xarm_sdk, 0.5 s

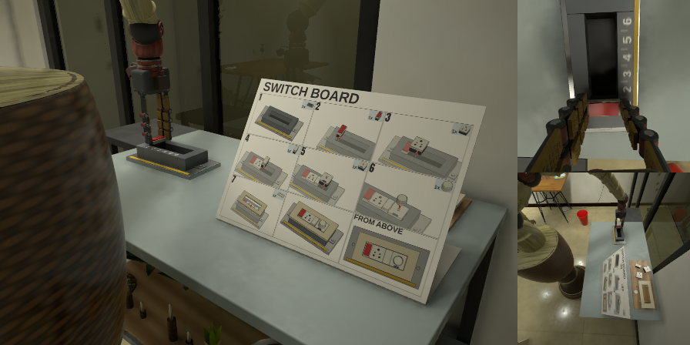R 693 254 74, 0 0 -100, -98 18 0, 45. Base. Camera -180 -470 399, 84 40 -37, 42 -91 0
arm.set_servo_cartesian([692.5, 254.0, 74.5, 180.0, 0.0, -100.3])
arm.set_gripper_position(287)
base.move(0.0, 0.0, 0.0)

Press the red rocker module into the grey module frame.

arm.set_servo_cartesian([691.1, 252.7, 58.9, 179.8, -0.1, -100.3])
arm.set_gripper_position(220)
base.move(0.0, -0.1, 0.0)
